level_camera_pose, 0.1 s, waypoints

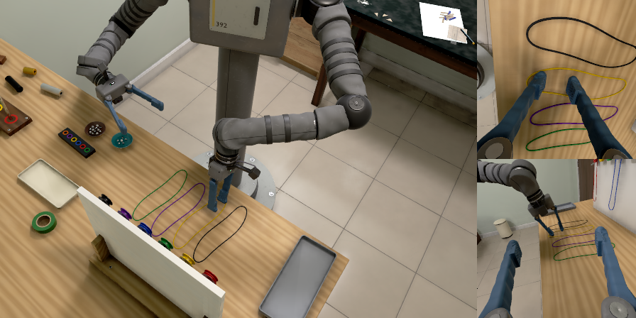R -219 922 837, 72 14 -68, -69 1 -73, 124. L 18 1070 642, -10 95 -29, -57 -29 -77, 35. Camera 1093, 6 80 60, 100 -8 0
R445731459572514432431501427124 L505767410490595471443471423035

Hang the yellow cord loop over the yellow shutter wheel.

L507768414490595471443471423036
